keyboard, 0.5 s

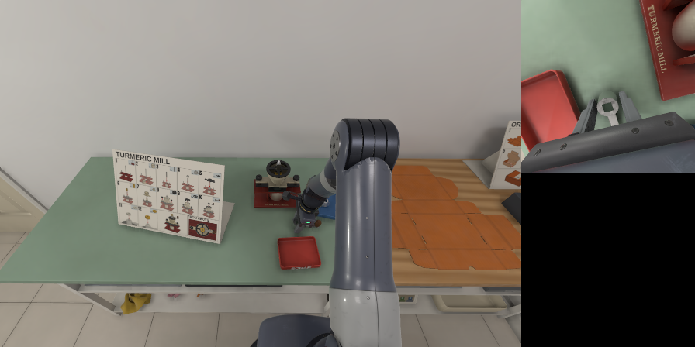R 141 766 472, -20 98 0, 1 0 100, 42. Base. Camera 781, 0 71 70, 100 0 0

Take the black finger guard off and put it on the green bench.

> d5 r59 w10 e8 l1
